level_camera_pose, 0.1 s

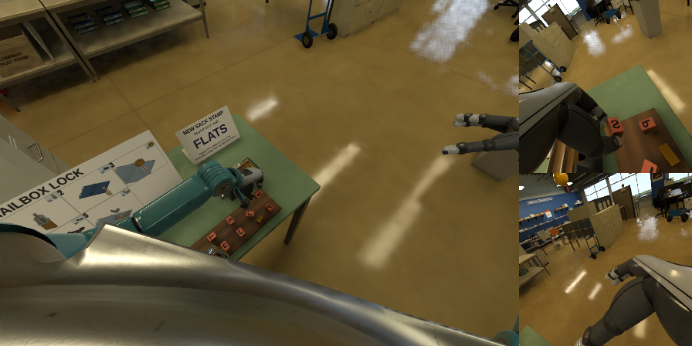R 410 328 307, -67 52 53, 64 4 77, 96, tips 15 -12 123, 21 106 124, 4 106 125. L -12 635 330, 14 99 -9, -56 0 -83, 12, tips 15 -28 124, 15 -63 125, 7 -45 63. Base. Head 16 57. Camera 726, 0 84 54, 100 0 0
R602582327433552553564504577096t500500500i500500500m500500500 L497659332514599491444500417012t500500500i500500500m500500500 B500500500 E500500

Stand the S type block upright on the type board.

L498659333529595490466501406000t501486496i502512496
